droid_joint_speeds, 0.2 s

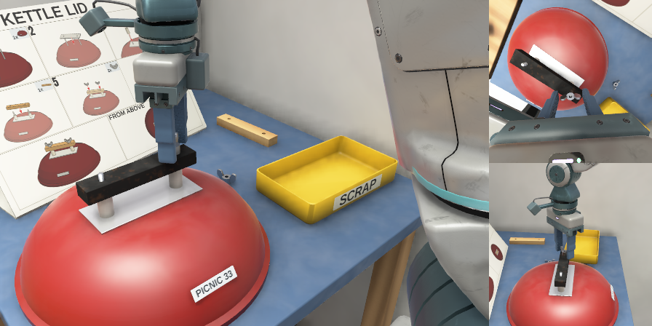R joints -34 17 -48 116 17 54 118, 469 -54 151, -1 1 -100, 63 -78 -1, 46. Torso joints 450. Base. Camera 50 234 408, 62 -61 -49, -70 -72 2

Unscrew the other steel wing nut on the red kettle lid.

[-0.37, 0.08, -0.45, 0.04, 0.17, 0.00, 1.86, 0.58, 0.000, 0.000, 0.000, 0.00]
